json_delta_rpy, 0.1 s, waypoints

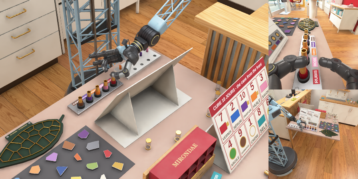R 448 -344 923, 0 -95 -31, -100 1 -2, 23, tips 0 -24 157, 30 122 159, 0 22 160, -30 124 157. Base. Camera 1425 -1145 1982, -52 52 -68, 69 72 2

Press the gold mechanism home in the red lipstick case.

{"arm": {"position": {"x": -0.5, "y": 1.1, "z": -8.3}, "rotation": {"roll": 1.0, "pitch": 0.8, "yaw": 0.0}, "thumb": {"thumb_x": 0.0, "thumb_y": -0.2, "thumb_z": 0.9}, "index": {"index_x": 0.0, "index_y": 3.6, "index_z": -3.5}, "middle": {"middle_x": 0.0, "middle_y": 0.3, "middle_z": -0.3}, "ring": {"ring_x": 0.0, "ring_y": 0.1, "ring_z": -0.1}}, "base": {"forward": -0.2, "left": 0.0, "turn_left": 0.0}}
